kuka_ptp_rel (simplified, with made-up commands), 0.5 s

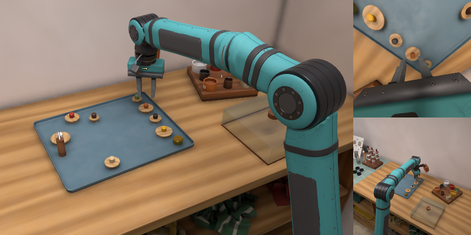R joints -31 15 86 0 79 44, 699 388 76, 0 0 -100, 22 97 0, 32. Base. Camera -353 460 748, 80 -13 -59, -13 -99 4

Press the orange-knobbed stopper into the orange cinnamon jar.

PTP_REL {A1 -0.04, A2 0.87, A3 3.58, A4 -0.01, A5 -4.46, A6 0.06}
